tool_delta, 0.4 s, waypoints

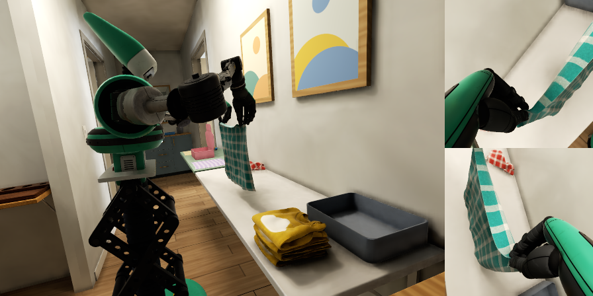R 72 46 872, -5 99 -14, 45 15 88, 0, tips 16 42 125, 21 52 126, 6 50 126, -13 47 121, -28 49 109. L -3 46 1115, -20 98 0, -98 -20 0, 0, tips 15 -40 125, 21 -52 126, 3 -49 125, -13 -47 122, -28 -49 109. Base. Camera 408, -1 16 99, 100 9 0

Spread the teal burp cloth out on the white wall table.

R499499500t504539478i498478489m499488494r500501500l500500500 L501499500t505460477i497526487m502510494r500500500l500499500 B500500500
